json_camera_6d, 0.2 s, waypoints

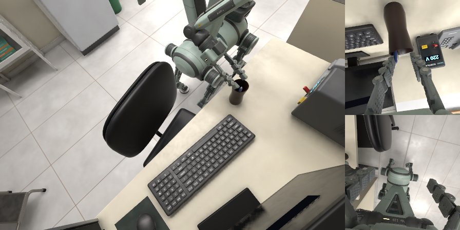R -139 -385 571, 14 41 90, -70 -60 39, 116. L 244 -132 656, 69 71 13, 68 -70 21, 39. Camera 707, -14 -41 -90
{"right": {"position": [-0.139, -0.385, 0.571], "rotation": [-0.701, 0.683, -0.207, -0.700, -0.601, 0.385], "gripper": 0.116}, "left": {"position": [0.244, -0.132, 0.656], "rotation": [-0.242, 0.061, 0.968, 0.677, -0.704, 0.214], "gripper": 0.039}}

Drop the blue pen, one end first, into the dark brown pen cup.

{"right": {"position": [-0.139, -0.385, 0.571], "rotation": [-0.701, 0.683, -0.207, -0.700, -0.601, 0.385], "gripper": 0.116}, "left": {"position": [0.219, -0.165, 0.631], "rotation": [-0.246, 0.058, 0.968, 0.678, -0.703, 0.214], "gripper": 0.039}}
